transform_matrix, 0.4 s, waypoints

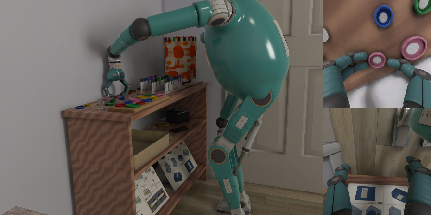R 107 -233 265, 0 1 -100, -3 100 1, 126, tips 0 -75 146, 12 74 147, -12 74 147. L 585 202 724, 0 0 -100, 66 76 0, 41, tips 0 30 129, 12 -28 130, -12 -28 130. Base. Camera -175 1651 995, 33 -92 -20, -94 -33 -3
right matrix: -1.000 -0.029 -0.003 0.107 -0.029 1.000 0.007 -0.233 0.003 0.007 -1.000 0.265; gripper: 0.126; thumb: 0.000 -0.075 0.146; index: 0.012 0.074 0.147; middle: -0.012 0.074 0.147
left matrix: -0.755 0.655 0.004 0.585 0.655 0.755 0.003 0.202 -0.002 0.005 -1.000 0.724; gripper: 0.041; thumb: 0.000 0.030 0.129; index: 0.012 -0.028 0.130; middle: -0.012 -0.028 0.130
base: 0.000 0.000 0.000

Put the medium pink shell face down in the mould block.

right matrix: -1.000 -0.029 -0.003 0.108 -0.029 1.000 0.007 -0.233 0.003 0.007 -1.000 0.265
left matrix: -0.755 0.656 0.004 0.585 0.656 0.755 0.003 0.202 -0.001 0.005 -1.000 0.724; gripper: 0.030; thumb: 0.000 0.024 0.129; index: 0.012 -0.023 0.130; middle: -0.012 -0.023 0.130
